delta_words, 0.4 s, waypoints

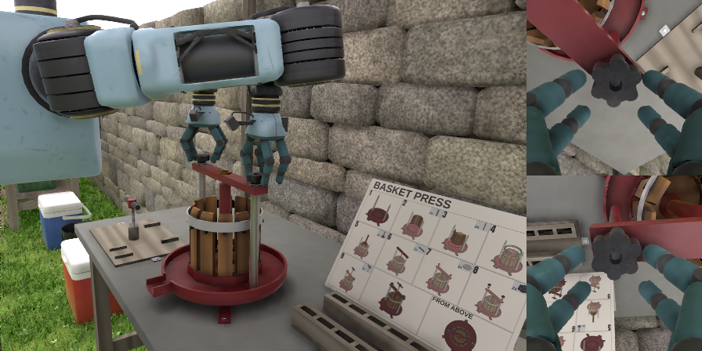R 7 187 824, 0 100 0, -52 0 85, 47, tips 18 -32 131, 19 32 131, -19 31 131, -19 -30 131. L -153 188 1043, 0 100 0, -99 0 17, 47, tips 18 31 131, 19 -31 131, -19 -31 131, -19 31 131. Base. Camera 493, 1 22 98, 100 -3 0

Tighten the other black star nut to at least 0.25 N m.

R left 15 away 8 ccw 53 close 1t500500500i500500500m500500500r500500500 L left 15 up 1 near 5 ccw 53 open 1t500500500i500500500m500500500r500501500 B500500500
